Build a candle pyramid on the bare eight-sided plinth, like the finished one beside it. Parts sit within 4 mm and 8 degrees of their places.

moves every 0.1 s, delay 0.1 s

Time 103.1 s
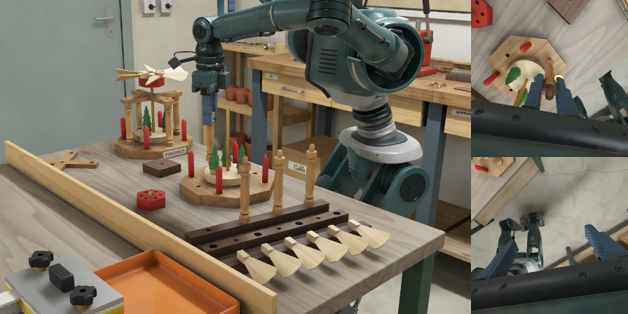C519 R492537704501600501471500596110e526516761 L484588577499600500532500595021e545518535

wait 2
L499503500
L499507501
L500509501
L500510500
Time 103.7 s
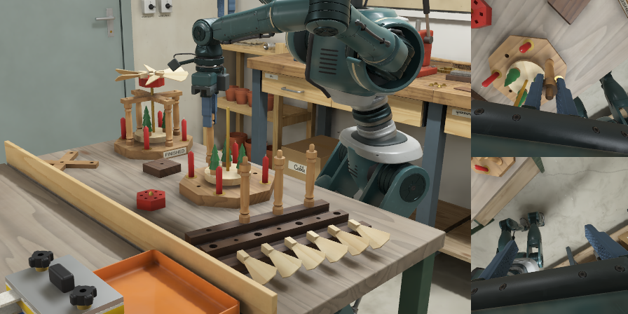C519 R492537704501600501471500596110e526516761 L484589577499600500532500595021e545518535

L500511500
L500511500
L500507500
hold
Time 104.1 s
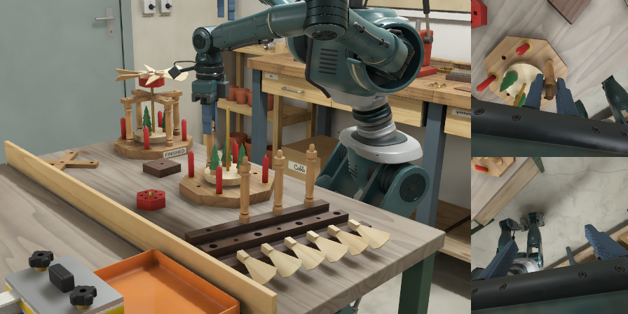C519 R492537704501600501471500596110e526516761 L484594577499600500532500595021e544520535

hold
L500501500500500500513
hold
hold
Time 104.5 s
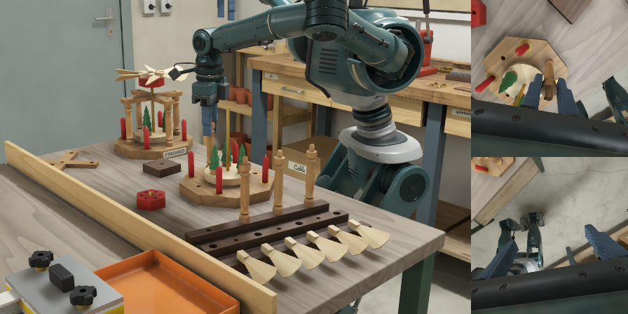C519 R492537704501600501471500596110e526516761 L484594577499600500532500595028e544520535

hold
L500494500
L500482500
L500468499e506485503
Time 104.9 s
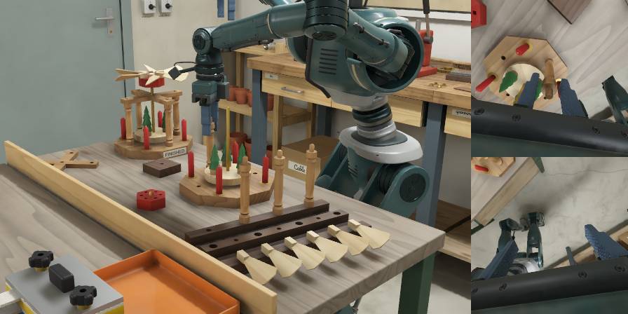C519 R492537704501600501471500596110e526516761 L484591577499600500532500595034e544519535

L500457499
L502451492
L505450481
L509460466
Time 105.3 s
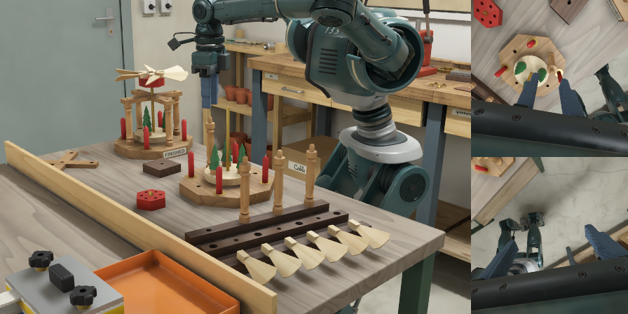C519 R492537704501600501471500596110e526516761 L484574575499600500532500595034e548514536

L513479452
L515496444e530507477
L516509442e530512477
L516514442500500500503e528515479
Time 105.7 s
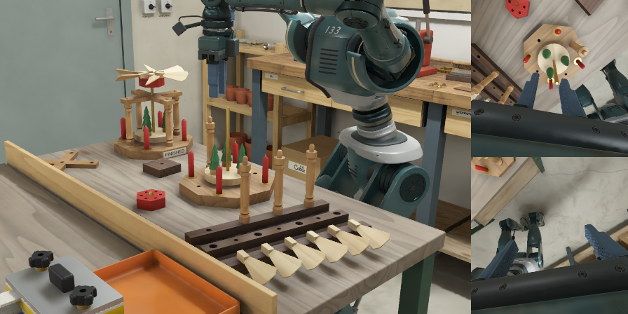C519 R492537704501600501471500596110e526516761 L490566554499600500531500595034e559513528

L516516442
L515515442
L515515443
L515515444
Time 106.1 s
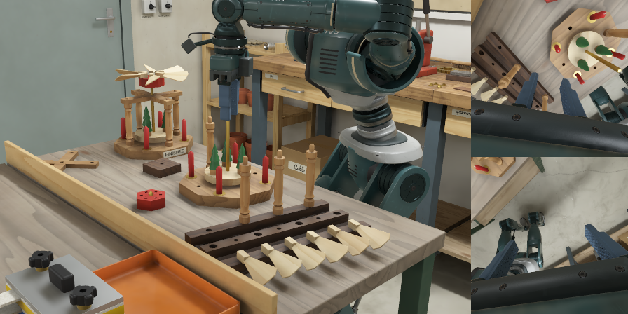C519 R492537704501600501471500596110e526516761 L498574526499600500531500595037e573523518

L515514447
L513512453e511507495
L509509464e507505497
L505506478499500500500e503504498
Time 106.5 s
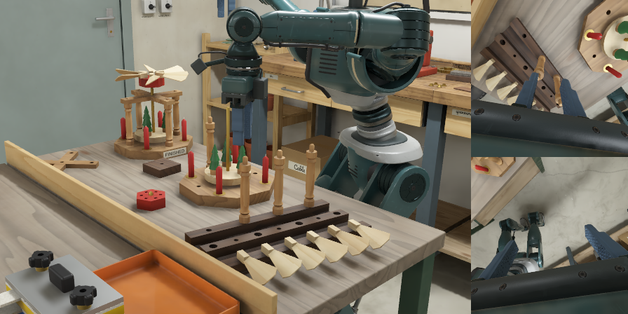C519 R492537704501600501471500596110e526516761 L504579506499600500531500595037e579527515

L503507491
L500505498
hold
hold
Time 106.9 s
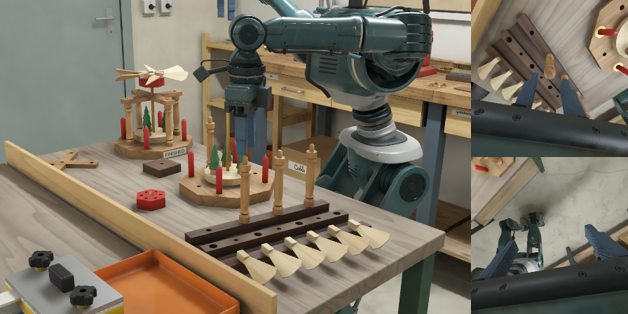C519 R492537704501600501471500596110e526516761 L505581503500600499531501595037e579528515

hold
L500500501
L500502501
L500510500
L500519500
